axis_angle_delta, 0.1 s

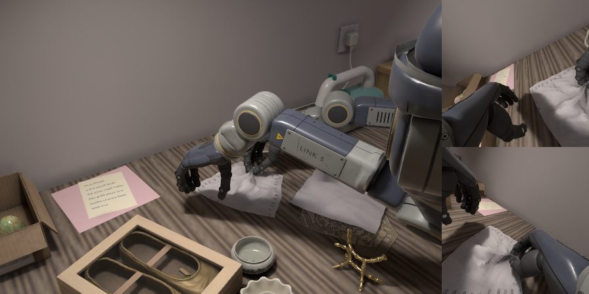R 567 -35 22, 9 40 -91, 93 30 22, 1, tips 17 44 122, 21 59 125, 4 60 124, -12 55 121, -28 57 109. L 538 128 63, 3 1 -100, -96 -29 -4, 49, tips 15 -15 124, 21 -79 125, 4 -80 125, -12 -80 122, -27 -82 109. Camera -19 550 572, 67 -55 -51, -64 -77 -2

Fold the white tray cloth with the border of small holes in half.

right position: 0.0 0.0 0.3; rotation: 0.98 -0.16 0.14 7.3; gripper: 0.0; thumb: 0.1 1.0 -0.4; index: -0.1 -1.0 -0.3; middle: 0.0 -0.3 -0.2; ring: 0.0 0.0 0.0; little: 0.0 0.0 0.0
left position: -0.6 -2.5 -1.1; rotation: -0.28 -0.05 0.96 1.6; gripper: 4.9; thumb: 0.0 0.0 0.0; index: 0.0 0.0 0.0; middle: 0.0 -0.1 0.0; ring: 0.0 0.0 0.0
